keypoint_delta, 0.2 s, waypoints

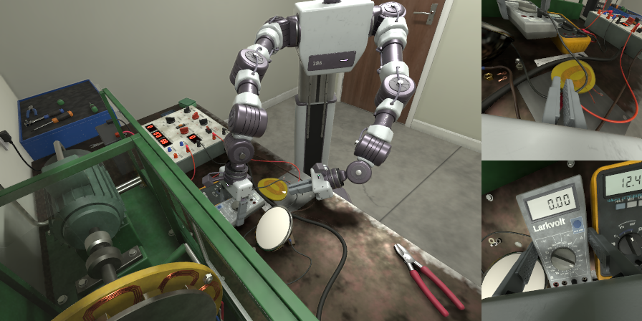R -98 617 522, -21 97 -12, -54 -1 84, 87. L 87 644 618, -92 38 12, 13 0 99, 8. Camera 676, -7 62 78, 99 11 0

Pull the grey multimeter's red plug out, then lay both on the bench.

R500524496495499508504500492 L507508499499500491501500506
